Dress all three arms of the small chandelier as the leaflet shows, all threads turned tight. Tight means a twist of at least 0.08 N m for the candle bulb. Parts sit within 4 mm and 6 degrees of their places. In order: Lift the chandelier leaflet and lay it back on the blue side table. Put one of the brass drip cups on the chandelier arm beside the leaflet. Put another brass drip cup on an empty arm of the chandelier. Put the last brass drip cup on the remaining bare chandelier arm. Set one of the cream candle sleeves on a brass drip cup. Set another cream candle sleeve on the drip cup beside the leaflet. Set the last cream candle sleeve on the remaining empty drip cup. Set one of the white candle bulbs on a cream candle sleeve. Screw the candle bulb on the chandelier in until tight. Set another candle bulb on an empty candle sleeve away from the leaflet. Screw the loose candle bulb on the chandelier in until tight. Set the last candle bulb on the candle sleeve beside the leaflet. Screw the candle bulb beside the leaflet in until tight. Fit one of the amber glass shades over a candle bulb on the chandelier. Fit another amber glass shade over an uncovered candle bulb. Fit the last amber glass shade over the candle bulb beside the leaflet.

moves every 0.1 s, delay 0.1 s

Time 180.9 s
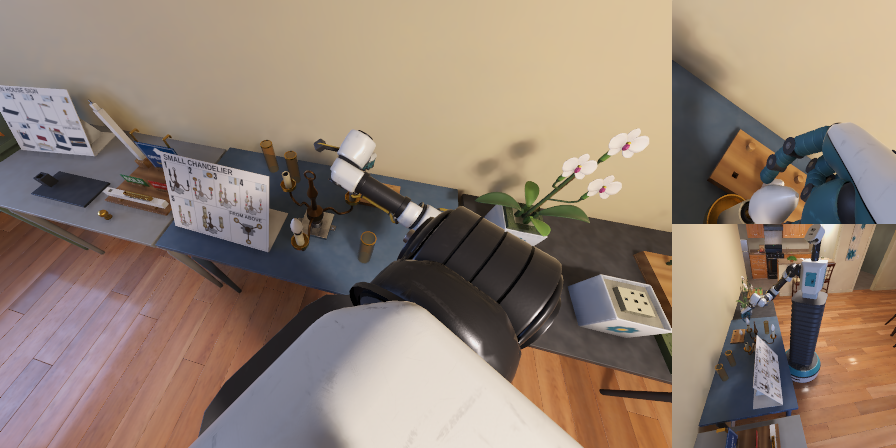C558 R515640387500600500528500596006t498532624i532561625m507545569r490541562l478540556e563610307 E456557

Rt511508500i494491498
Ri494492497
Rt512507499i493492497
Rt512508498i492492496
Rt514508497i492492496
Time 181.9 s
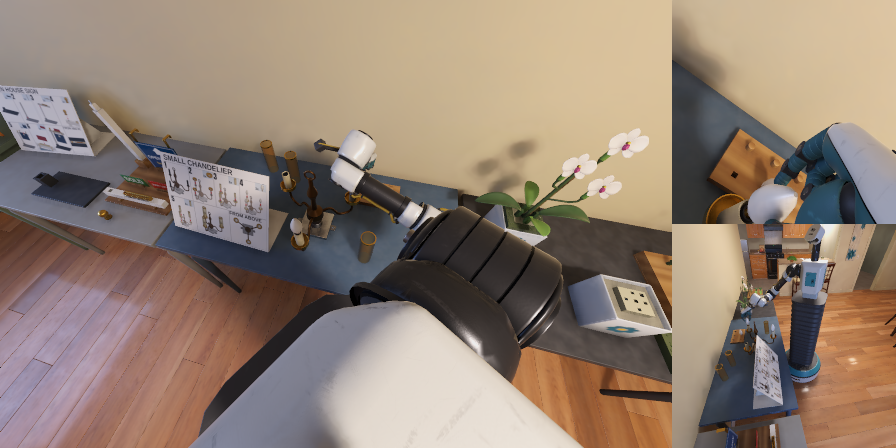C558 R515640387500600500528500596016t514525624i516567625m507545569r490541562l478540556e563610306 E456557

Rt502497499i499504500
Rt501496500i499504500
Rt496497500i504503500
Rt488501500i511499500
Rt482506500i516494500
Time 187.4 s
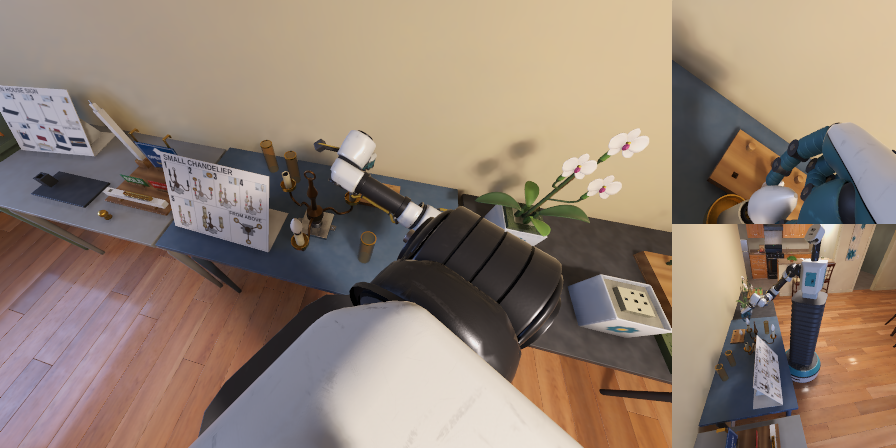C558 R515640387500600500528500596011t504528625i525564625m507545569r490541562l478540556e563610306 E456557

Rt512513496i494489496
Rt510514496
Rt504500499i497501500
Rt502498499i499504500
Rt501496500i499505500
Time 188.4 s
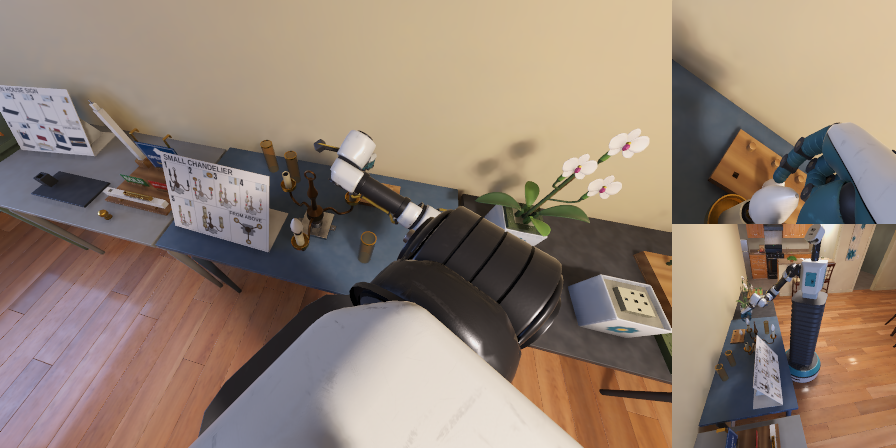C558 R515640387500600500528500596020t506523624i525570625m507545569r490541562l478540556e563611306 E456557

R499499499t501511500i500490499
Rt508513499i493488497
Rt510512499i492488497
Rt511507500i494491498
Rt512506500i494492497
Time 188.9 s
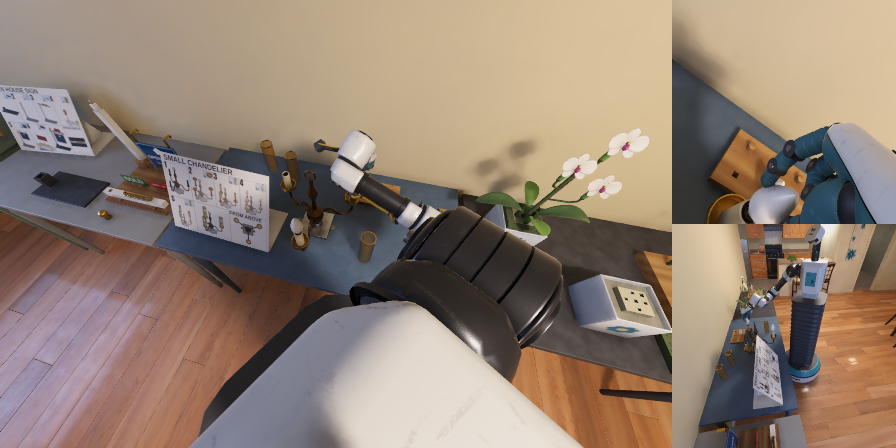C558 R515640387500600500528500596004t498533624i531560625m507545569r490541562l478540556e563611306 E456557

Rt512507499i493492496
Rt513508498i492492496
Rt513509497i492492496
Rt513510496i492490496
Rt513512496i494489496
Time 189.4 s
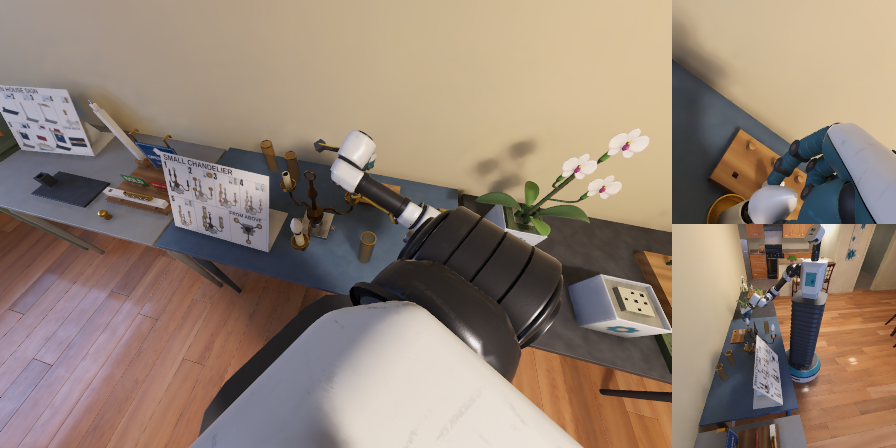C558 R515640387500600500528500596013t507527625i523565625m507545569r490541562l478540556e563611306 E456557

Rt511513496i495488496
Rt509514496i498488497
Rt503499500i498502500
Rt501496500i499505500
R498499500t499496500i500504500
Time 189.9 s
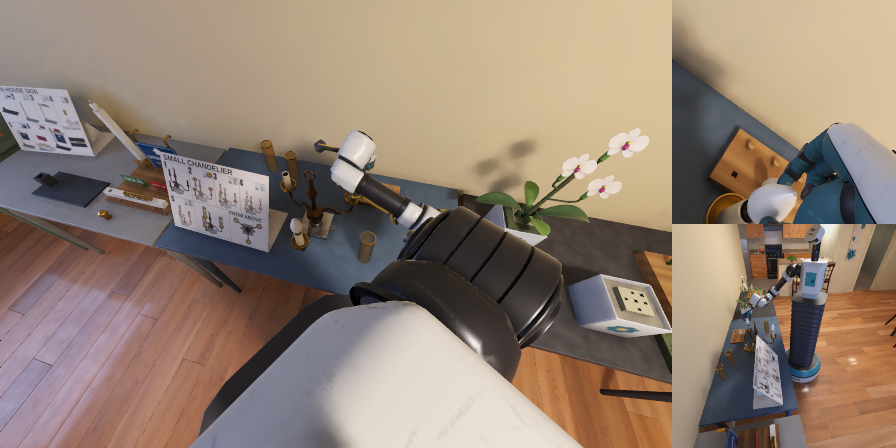C558 R515640387500600500528500596018t516524624i515568625m507545569r490541562l478540556e563611306 E456557

Rt493498500i507502500
Rt485502500i514497500
Rt482507500i517493500
Rt487509500i511491500
Rt497510499i503491499
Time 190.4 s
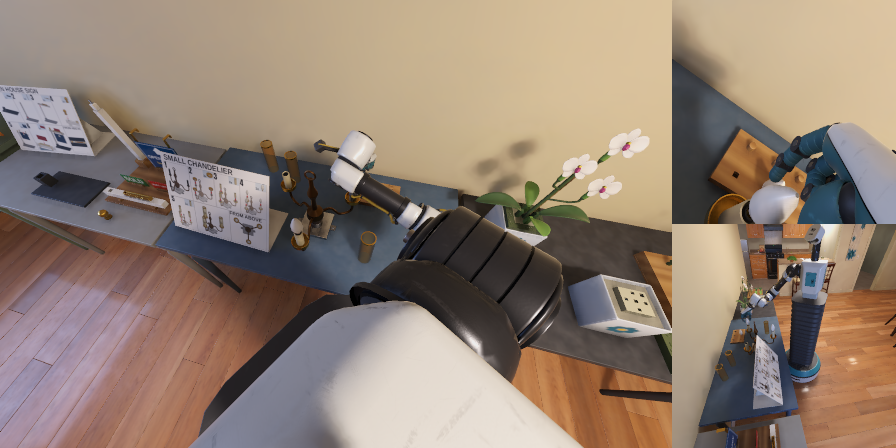C558 R515641387500600500528500596015t499525625i531567626m507545569r490541562l478540556e563611306 E456557

Rt506512499i495489498
Rt510513499i493488497
Rt511508500i494491497
Rt511507500i494491497
Rt512507499i493492497
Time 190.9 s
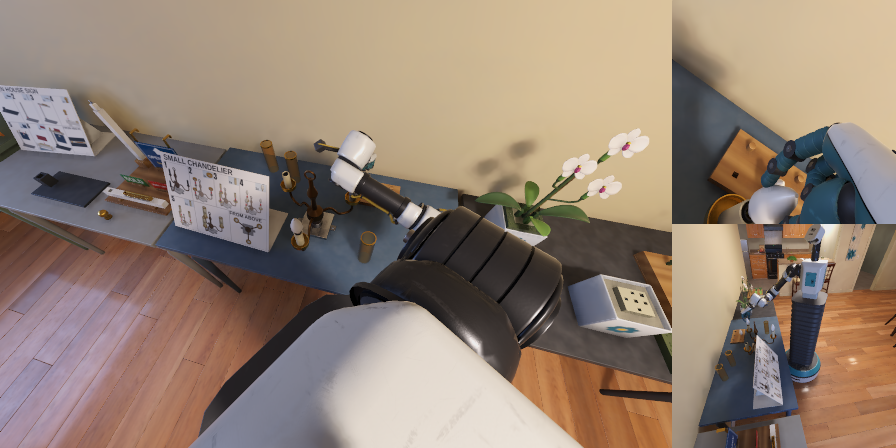C558 R515641387500600500528500596005t499533624i531560625m507545569r490541562l478540556e563611306 E456557

Rt513508498i493492496
Rt513508497i492492496
Rt513510497i492491496
Rt513511497i492490497
Rt512513497
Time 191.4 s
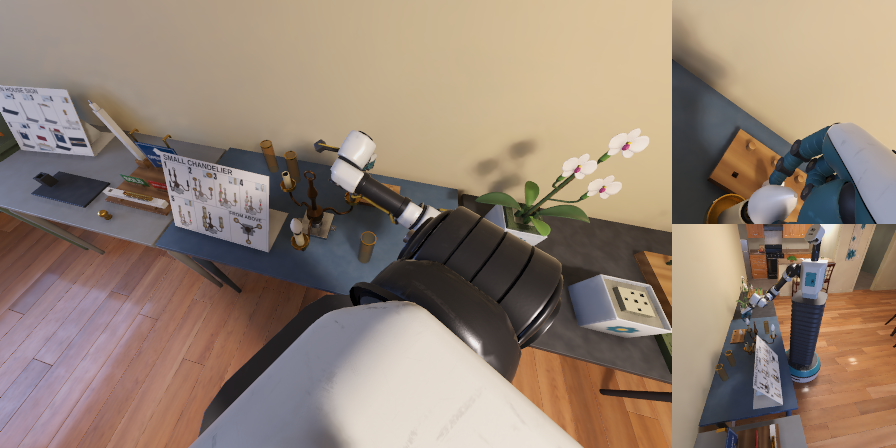C558 R515641387500600500528500596014t507527624i522566625m507545569r490541562l478540556e563611306 E456557

Rt510514496
Rt504500499i498501500
Rt502497499i498504500
Rt501496500i499504500
Rt496497500i504503500
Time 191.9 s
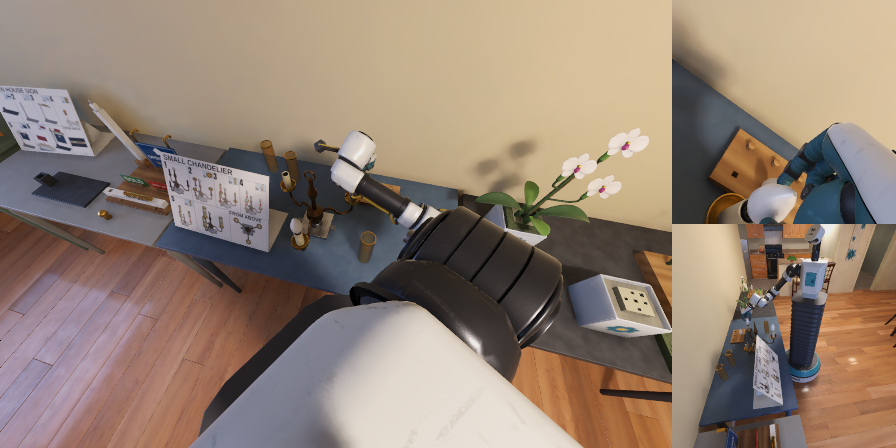C558 R515641387500600500528500596019t517523624i515570626m507545569r490541562l478540556e563611306 E456557

Rt488500500i511499500
Rt482506500i516494500
Rt484509500i515492500
Rt493510500i507491499
Rt503511499i498490498
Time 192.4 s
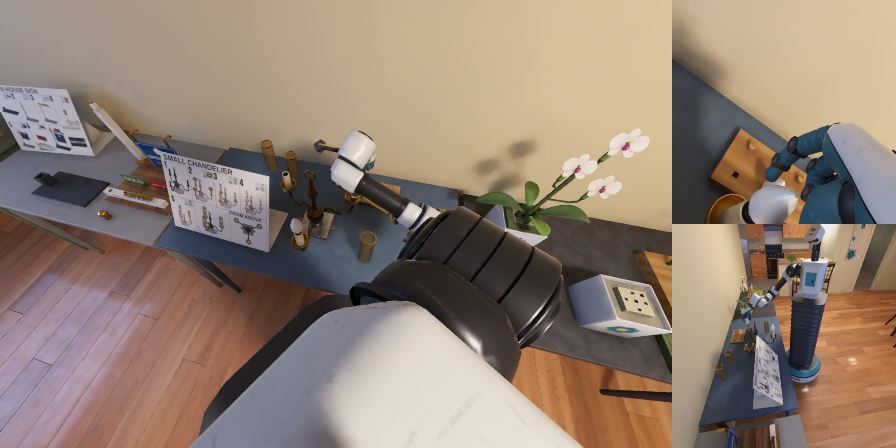C558 R515641387500600500528500596012t497528624i533565626m507545569r490541562l478540556e563611306 E456557

Rt509512499i492488497
Rt511508500
Rt511507500
Rt511507499i494492497
Rt512507498i493492496
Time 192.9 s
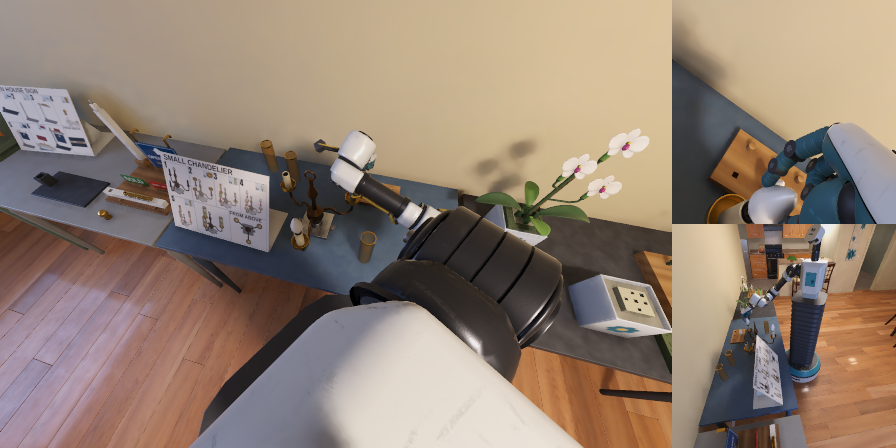C558 R515640387500600500528500596006t501532625i530561625m507545569r490541562l478540556e563611306 E456557

Rt512508498i492492496
Rt513509497i492491496
Rt513511497i493490497
Rt512512496i494489496
Rt511514496
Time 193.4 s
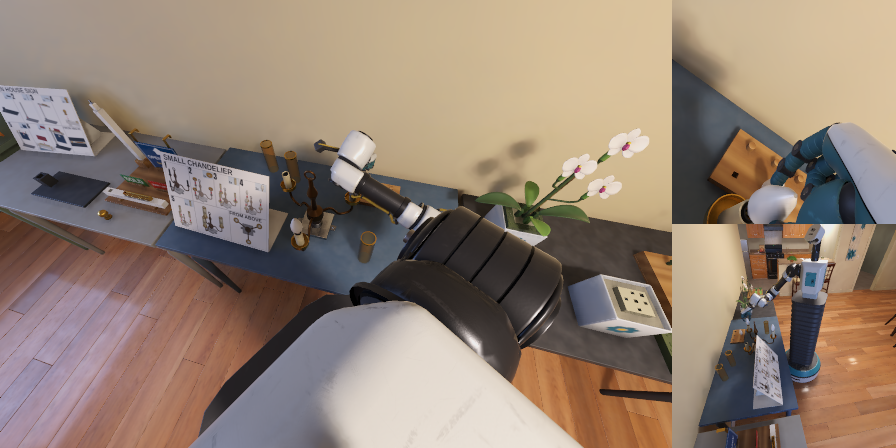C558 R515641387500600500528500596015t510526625i520566626m507545569r490541562l478540556e563611306 E456557

Rt505500500i496501500
Rt503498499i498503500
R498499500t502496499i499505500
Rt498497500i501504500
Rt491499500i508501500
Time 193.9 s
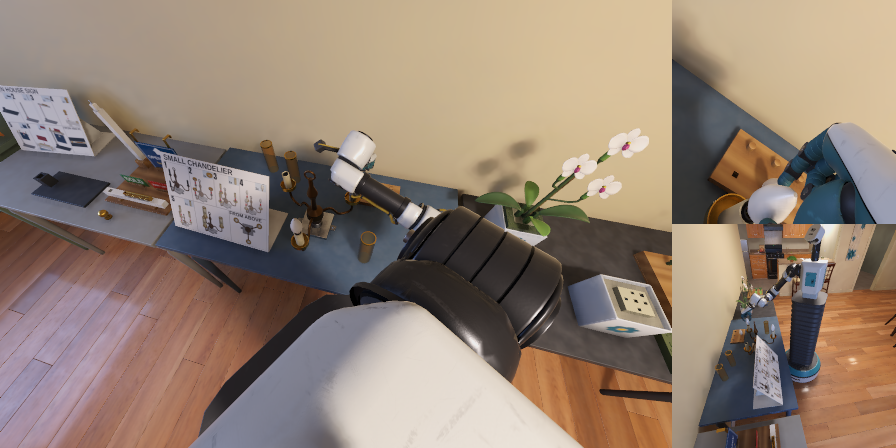C558 R515641387500600500528500596021t517522624i515571625m507545569r490541562l478540556e563611306 E456557

Rt484504500i515496500
Rt482508500i516492500
R499499499t489509500i510491500
Rt499510500i501490499
Rt507512499i494488497
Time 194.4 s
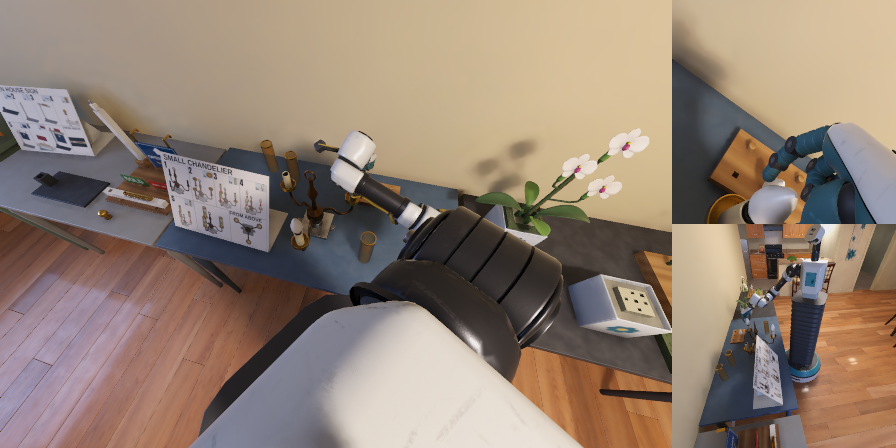C558 R515641387500600500528500596010t497529624i533563626m507545569r490541562l478540556e563611306 E456557

Rt510512499i492488497
Rt511508500i494491497
Rt511507500i494492497
Rt512507499i493492497
Rt513508498i493492496
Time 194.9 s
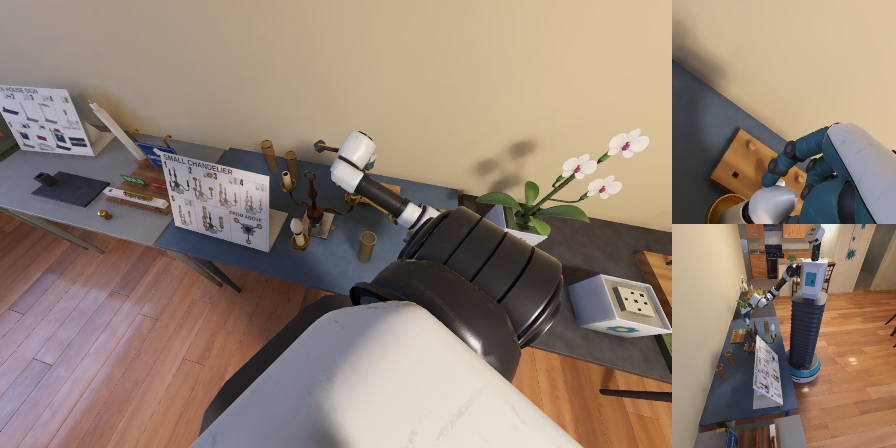C558 R515641387500600500528500596007t501531625i529561626m507545569r490541562l478540556e563611306 E456557

Rt513509497i492491496
Rt513510497i492491496
Rt513512496i493490496
Rt512513496i495488496
Ri498488497
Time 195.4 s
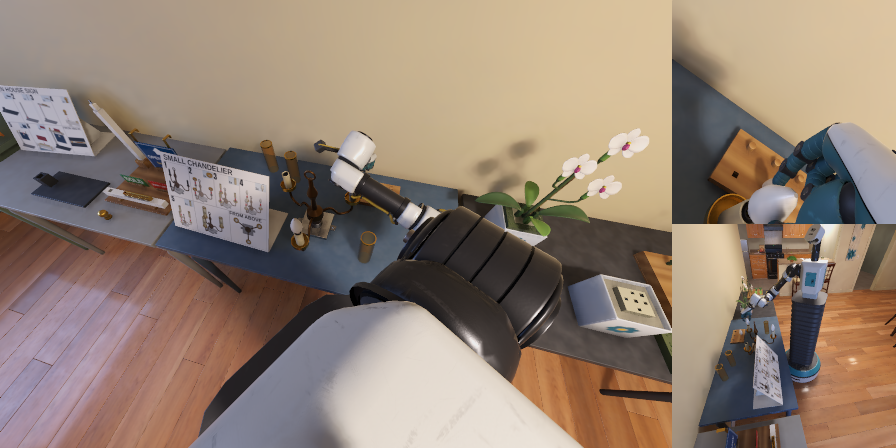C558 R515641387500600500528500596015t510525625i519567625m507545569r490541562l478540556e563611306 E456557

Rt503499500i498501500
Rt502496500i499504500
Rt500496500i499504500
Rt494498500i505503500
Rt486502500i512499500
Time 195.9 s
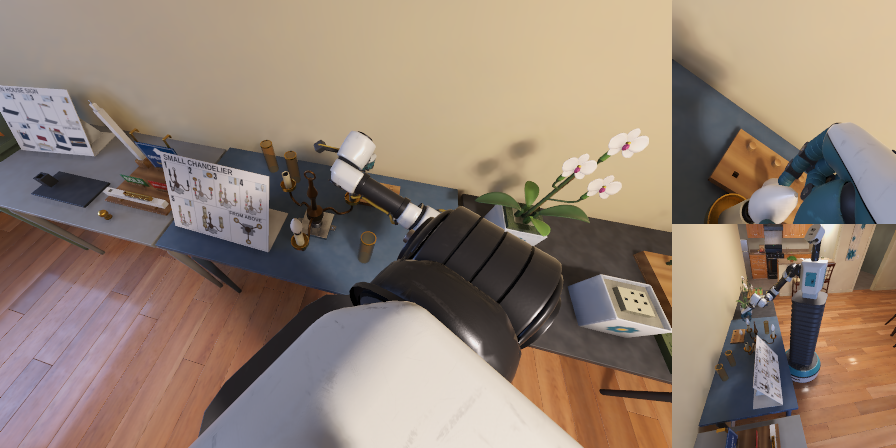C558 R515641387500600500528500596022t516521624i514571625m507545569r490541562l478540556e563611306 E456557

Rt482507500i517494500
Rt486509500i514492500
Rt495510499i505491499
Rt505512499i497489498
Rt510513499i493487497
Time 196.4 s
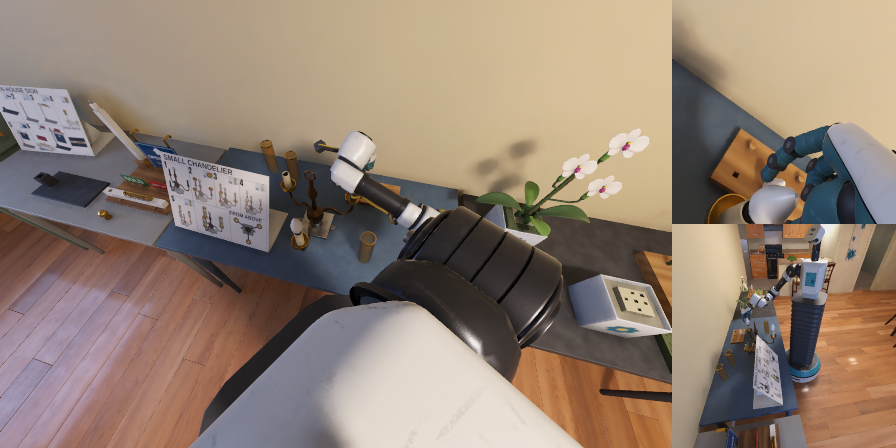C558 R515641387500600500528500596007t497532624i533562625m507545569r490541562l478540556e563611306 E456557

Rt512507500i494491498
hold
Rt511507499i493492497
Rt512508498i492492496
Rt513508498i492492496
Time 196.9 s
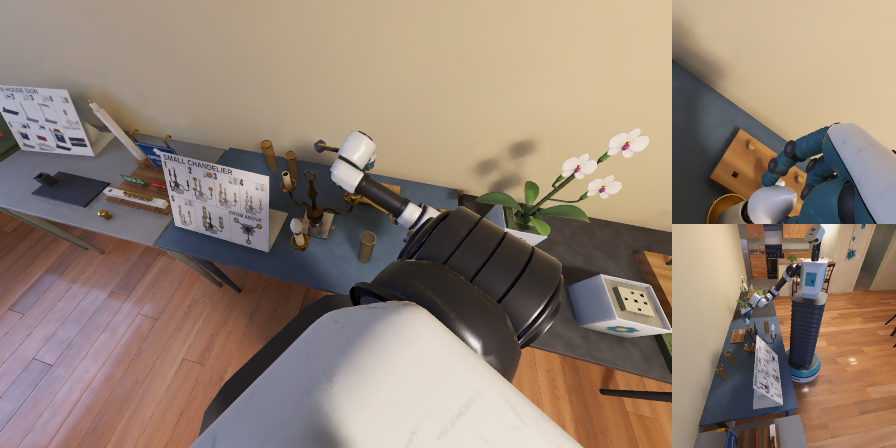C558 R515641387500600500528500596008t502530625i529562626m507545569r490541562l478540556e563611306 E456557

Rt513509497i492491496
Rt513511496i493490496
Rt512512496i494489496
Rt510514496i496488497
Rt504500500i497501500
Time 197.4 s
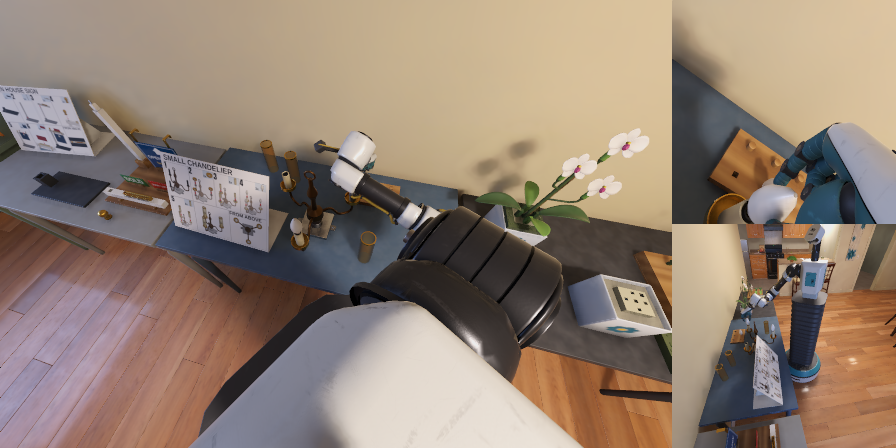C558 R515641387500600500528500596016t514525624i516566625m507545569r490541562l478540556e563611306 E456557

Rt502497500i499504500
Rt501496500i499505500
Rt497497500i502503500
Rt490500500i510500500
Rt483505500i516495500
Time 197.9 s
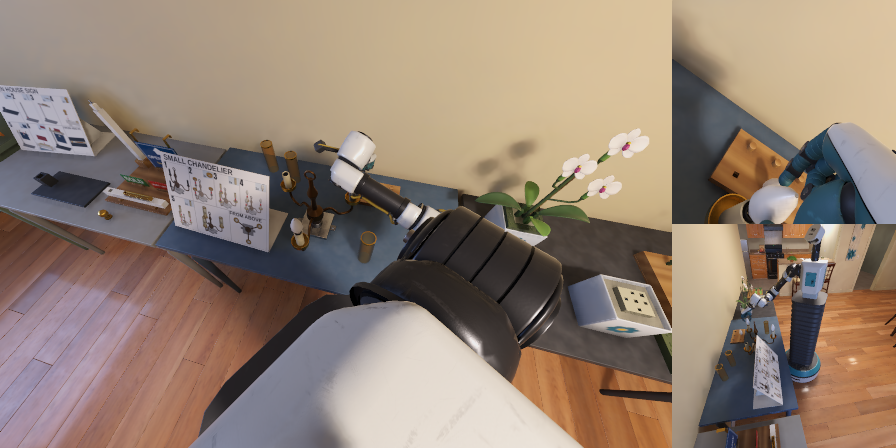C558 R515641387500600500528500596022t516522624i515572625m507545569r490541562l478540556e563611306 E456557

Rt483509500i516492500
R499499499t491509499i509491499
Rt501511499i499490498
Rt508512499i493488497
Rt510511499i493488497
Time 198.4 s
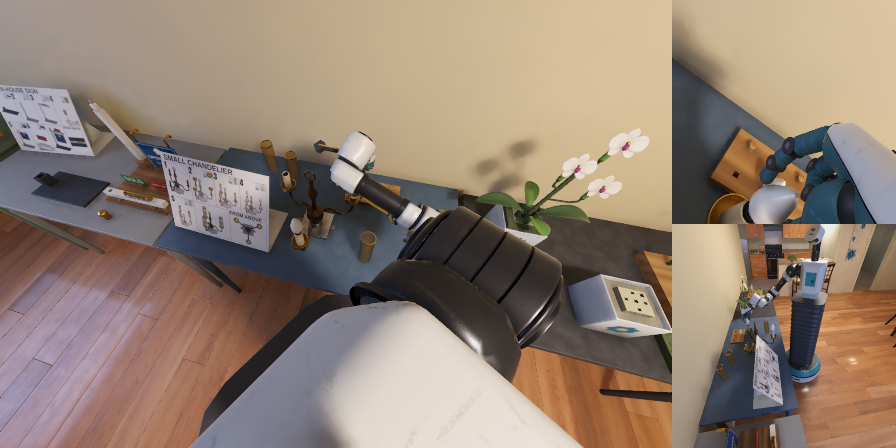C558 R515641387500600500528500596005t498533624i532560624m507545569r490541562l478540556e563611306 E456557

Rt511507500i494492498
Rt512506499
Rt512506499i493493497
Rt513508498i493492496
Rt513509497i492492496
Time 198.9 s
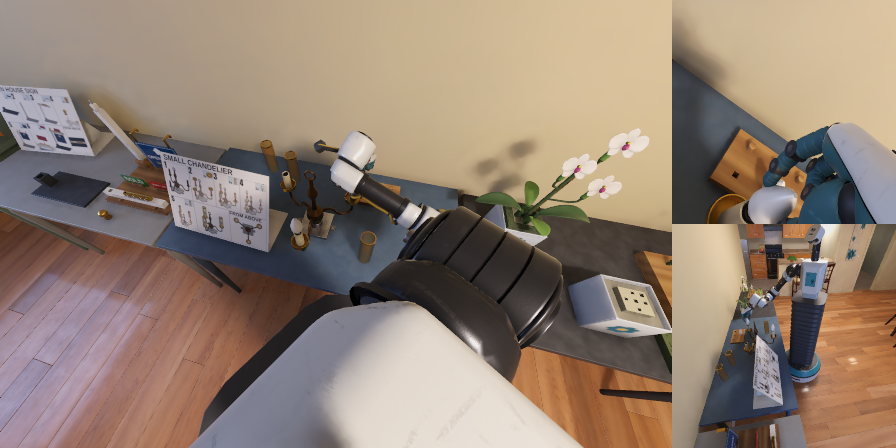C558 R515641387500600500528500596008t502530624i529561625m507545569r490541562l478540556e563611306 E456557

Rt513510497i492491497
Rt513512497i493490497
Rt511513497i495489497
Rt509514496
Rt503498499i498502500
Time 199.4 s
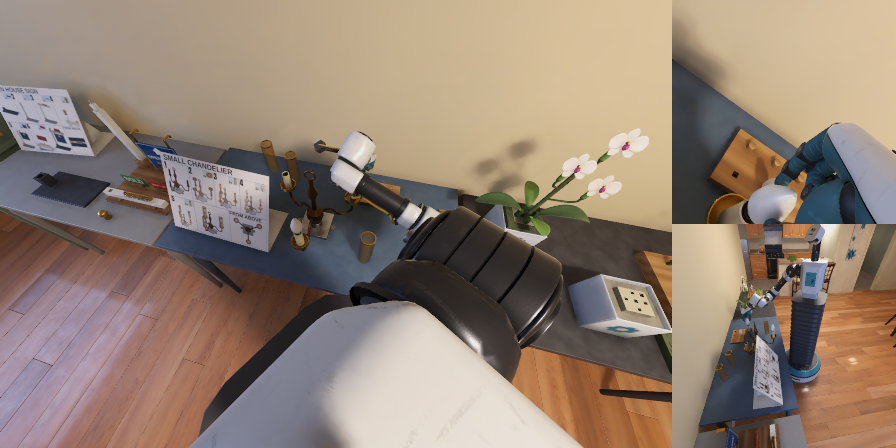C558 R515641387500600500528500596015t515525625i516567625m507545569r490541562l478540556e563611306 E456557

Rt502496499i499505500
Rt499496500i500505500
Rt493498500i507502500
R499499500t485502500i514497500
Rt482507500i517493500
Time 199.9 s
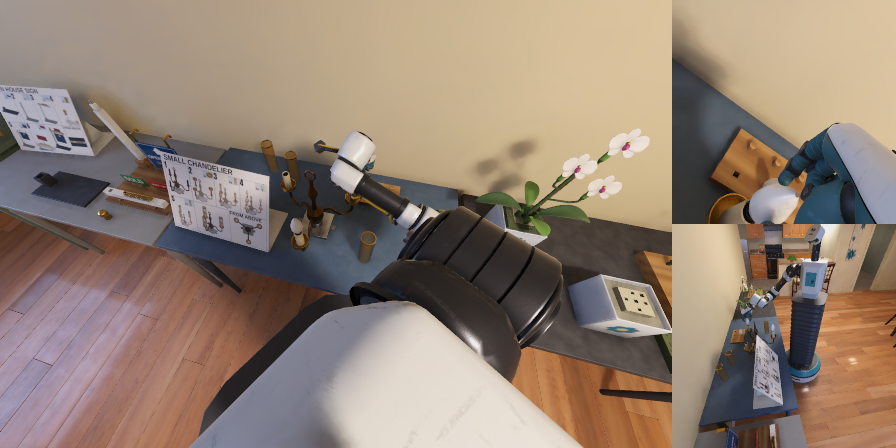C558 R515641387500600500528500596022t514521624i517572626m507545569r490541562l478540556e563611306 E456557

Rt487509500i511491499
Rt497510500i503491499
Rt506512500i495489498
Rt510513499i493488497
Rt511508500i494491498
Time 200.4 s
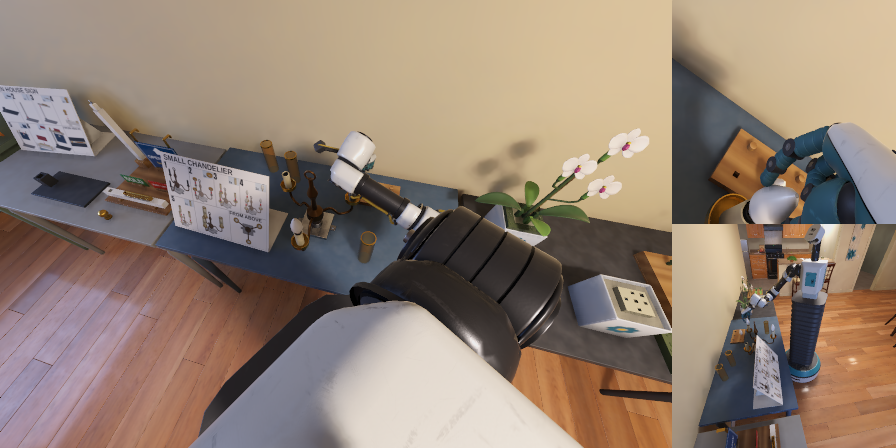C558 R515641387500600500528500596005t498532624i531560625m507545569r490541562l478540556e563611306 E456557

Rt511507499i494492497
Rt512507499i493492497
Rt513508498i493492496
Rt513509497i492492496
R499499499t513511497i492491496
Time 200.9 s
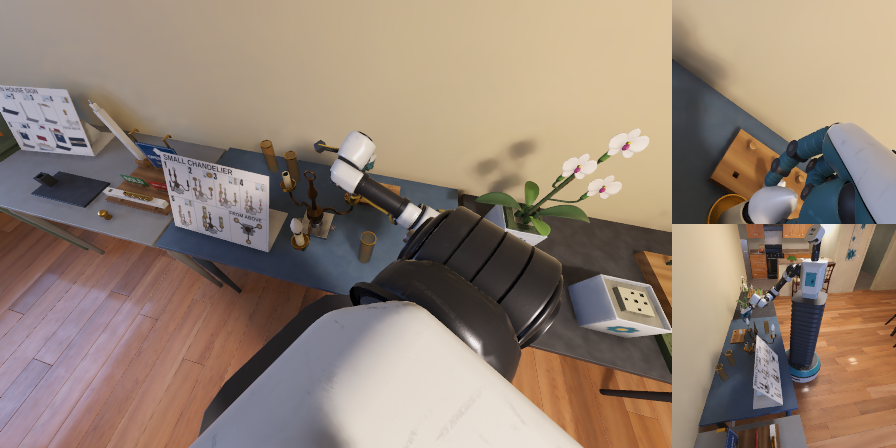C558 R515641387500600500528500596011t504528625i526563625m507545569r490541562l478540556e563611306 E456557

Rt512512496i493490496
Rt511513496i495489496
Rt509514496i498488497
Rt503500499i498501500
Rt502497499i499504500
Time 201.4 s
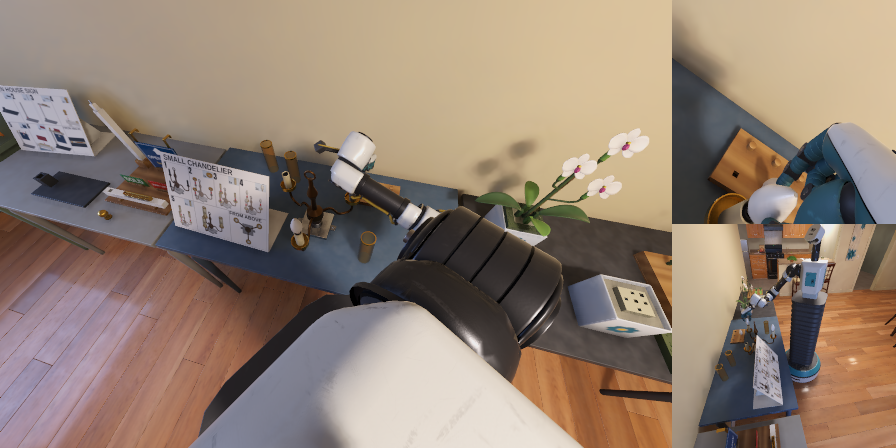C558 R515641387500600500528500596016t516525624i515567625m507545569r490541562l478540556e563611306 E456557

Rt501496500i499505500
Rt496497500i504503500
Rt487501500i511499500
Rt482506500i516494500
Rt484509500i515492500
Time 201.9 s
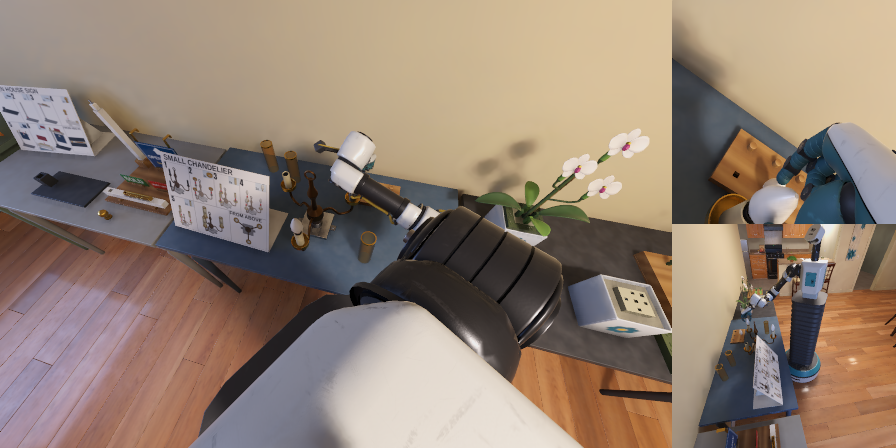C558 R515641387500600500528500596021t508522624i523570625m507545569r490541562l478540556e563611306 E456557

Rt493509500i507491500
R499499499t503511500i498490499
Rt509512499i492488497
Rt511508500
Rt511507500
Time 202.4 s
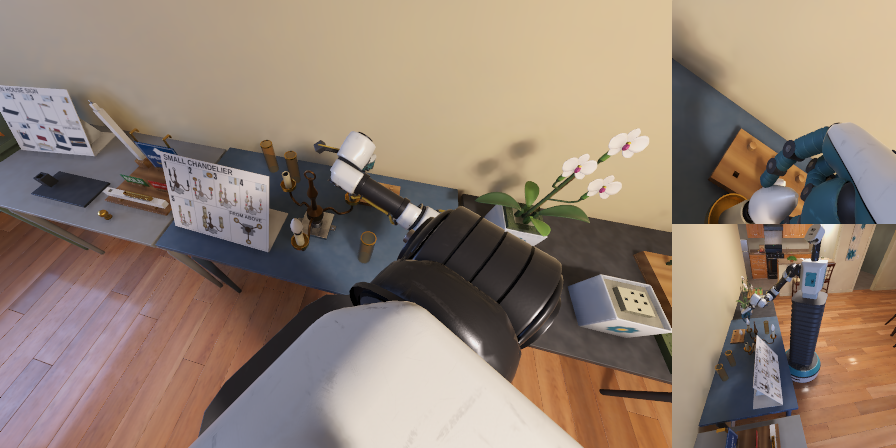C558 R515641387500600500528500596004t499533624i531560625m507545569r490541562l478540556e563611306 E456557

Rt511507499i494492497
Rt512507498i493492496
Rt513508498i492492496
Rt513509497i492491496
Rt513511497i493490497
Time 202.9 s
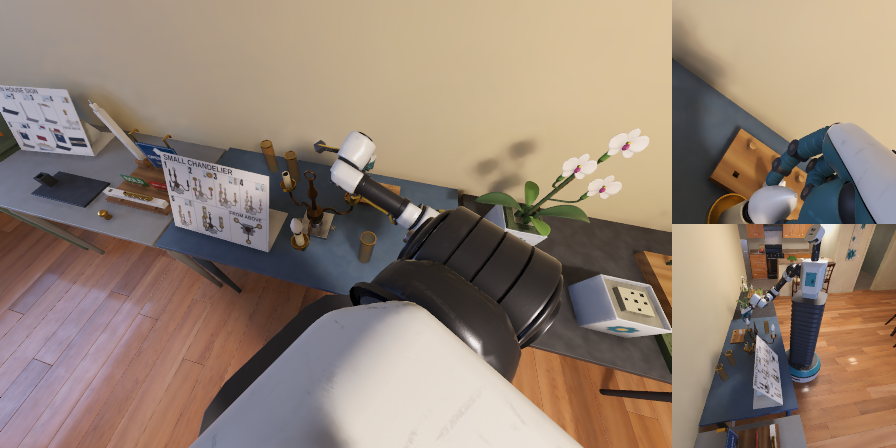C558 R515641387500600500528500596011t504528624i526564625m507545569r490541562l478540556e563611306 E456557

Rt512512496i494489496
Rt510513496
Rt505500500i497501500
Rt503498500i499503500
Rt502496500i499505500
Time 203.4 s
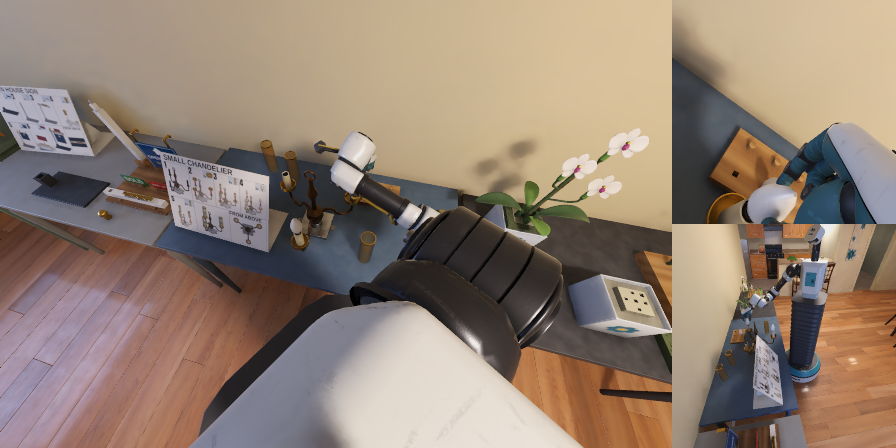C558 R515641387500600500528500596017t515524624i515568625m507545569r490541562l478540556e563611306 E456557

Rt499497500i501503500
Rt491499500i508501500
Rt484504500i515496500
Rt482508500i516492500
Rt489509500i510491500
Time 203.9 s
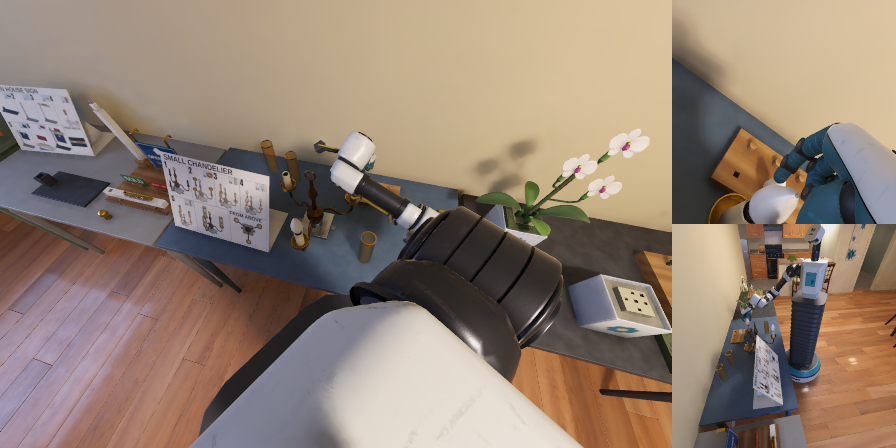C558 R515641387500600500528500596019t504523625i527569626m507545569r490541562l478540556e563611306 E456557

Rt499510499i501490499
Rt508513499i494488497
Rt510512498i492488496
Rt511507499i494491497
Rt511507499i494492497
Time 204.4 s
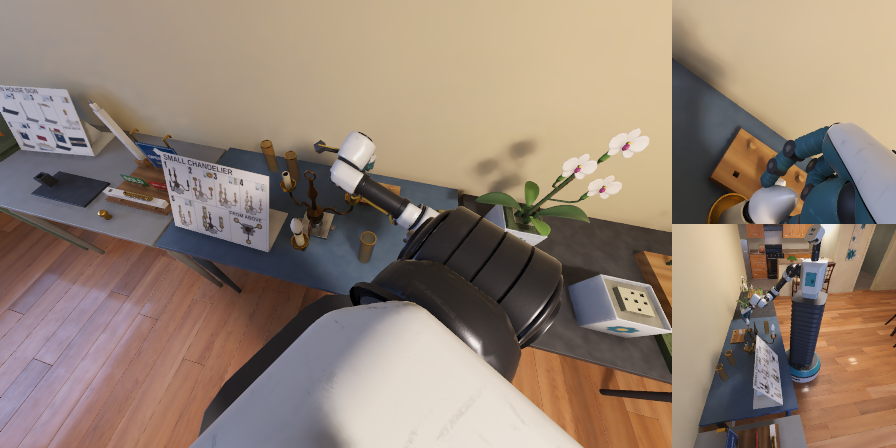C558 R515641387500600500528500596004t499533624i531560625m507545569r490541562l478540556e563611306 E456557

Rt512507499i493492497
R499499499t512508498i492492496
Rt513509497i492492496
Rt514510497i493491496
Rt513512497i494490497
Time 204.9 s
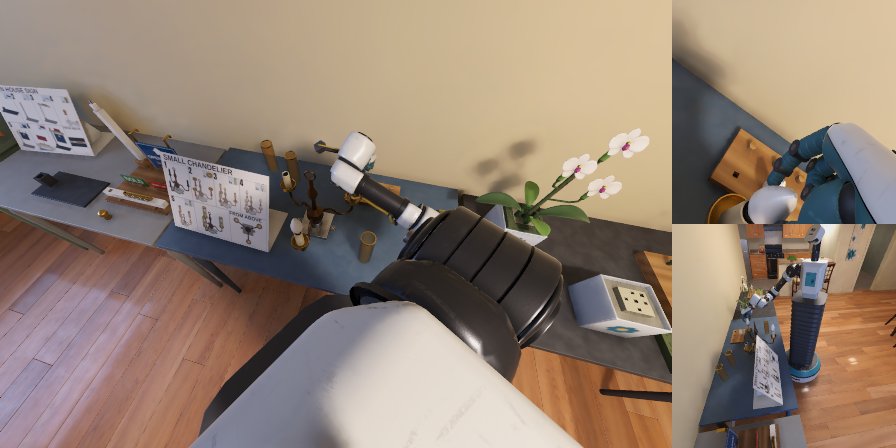C558 R515641387500600500528500596012t505528624i524564625m507545569r490541562l478540556e563611306 E456557

Rt511513497i495488497
Rt509514496i497488497
Rt503499499i497501500
Rt501496500i499504500
Rt500496500i500504500
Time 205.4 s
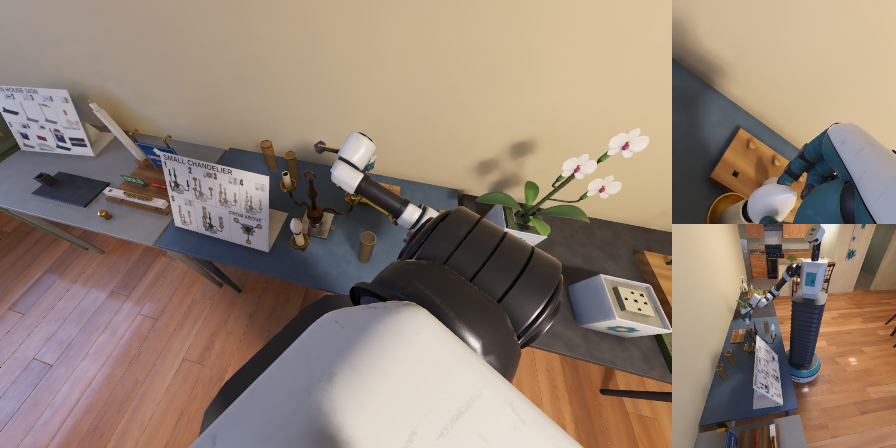C558 R515641387500600500528500596017t516524624i515568626m507545569r490541562l478540556e563611306 E456557

Rt494497500i505503500
Rt486501500i512499500
Rt482506500i517494500
Rt486509500i514492500
Rt495510500i505491499
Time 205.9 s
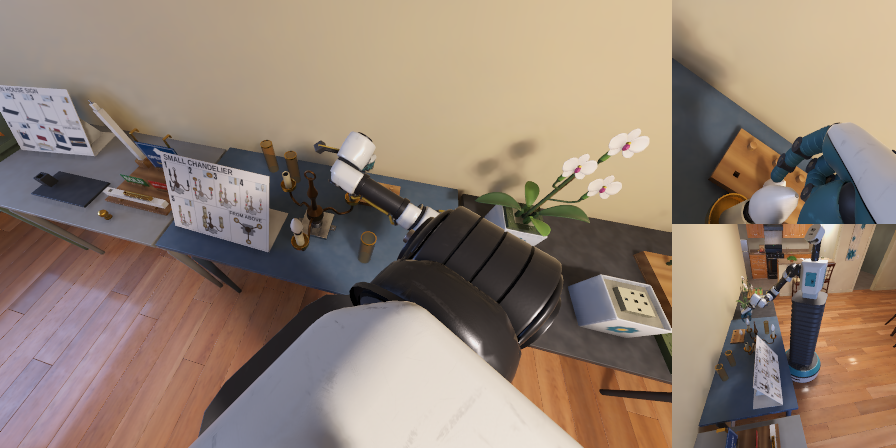C558 R515641387500600500528500596017t500525625i530568626m507545569r490541562l478540556e563611306 E456557

Rt505512499i497489498
Rt510513499i492487497
Rt511508499i493491497
hold
Rt511507499i494492497
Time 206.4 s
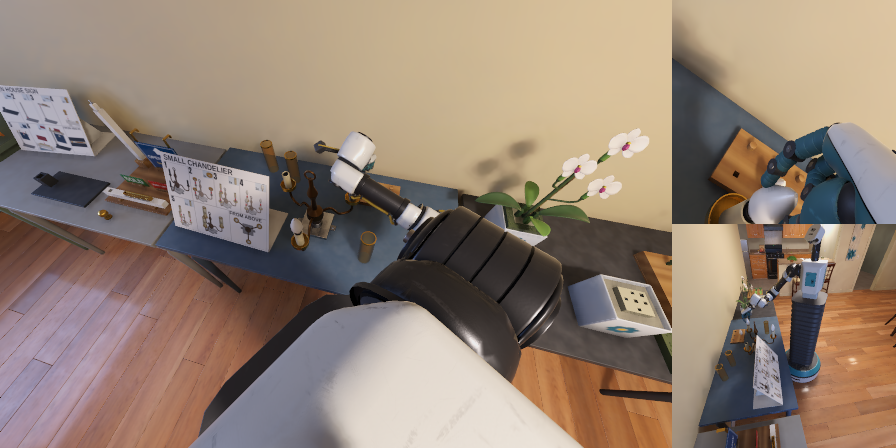C558 R515641387500600500528500596005t499533624i530560625m507545569r490541562l478540556e563611306 E456557

Rt512508498i493492496
Rt513508497i493492496
Rt513510497i492491496
Rt513511497i493490497
Rt512512497i494489497
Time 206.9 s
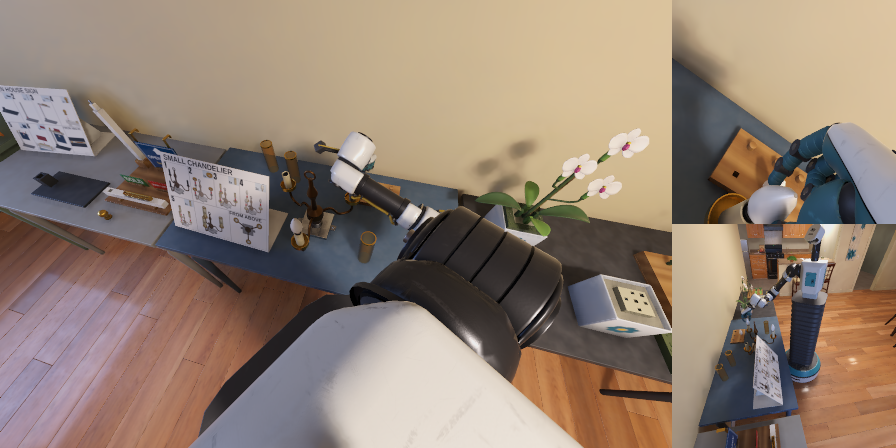C558 R515641387500600500528500596013t507527624i523565625m507545569r490541562l478540556e563611306 E456557

Rt510514496i496488497
Rt504500500i496501500
Rt502497500i498503500
Rt501496500i500505500
R499500500t497497499i502503499
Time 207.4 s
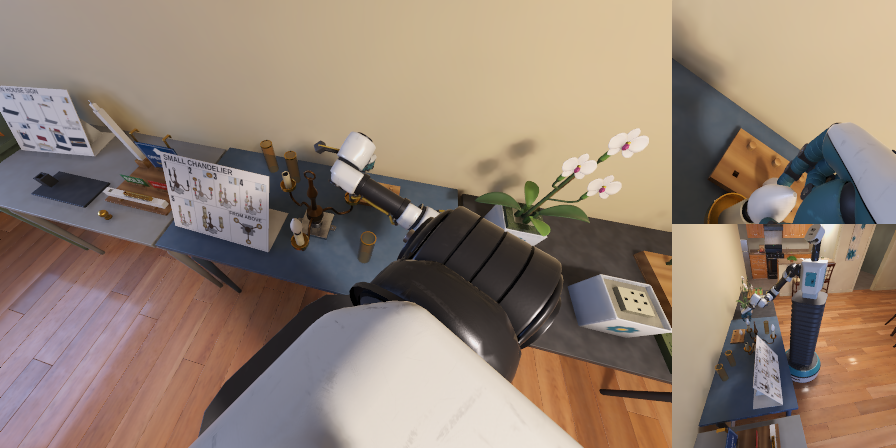C558 R515641387500600500528500596018t516524625i514569626m507545569r490541562l478540556e563611306 E456557

Rt490500499i510500499
Rt483505500i516495500
Rt483508500i516492500
Rt490509500i508492500
Rt501511500i499490499
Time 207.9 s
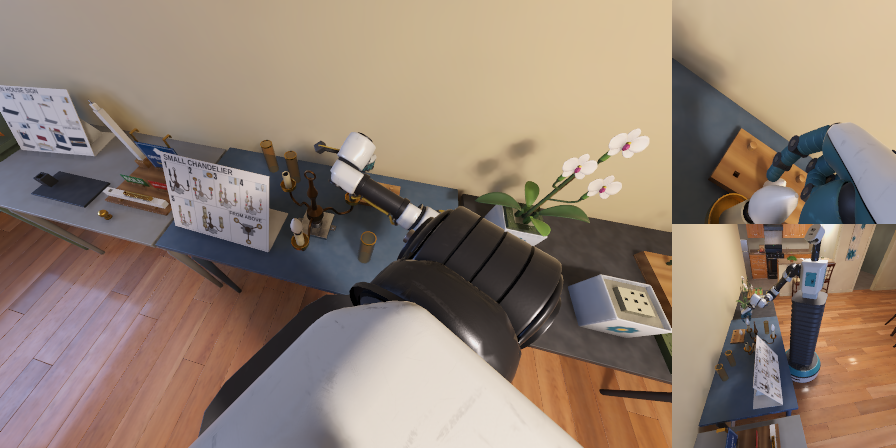C558 R515642387500600500528500596015t500525625i531567625m507545569r490541562l478540556e563611306 E456557

Rt509512499i494488497
Rt510512499i493488497
Rt511507499i494491497
Rt511507499i493492497
Rt512507499i492492497
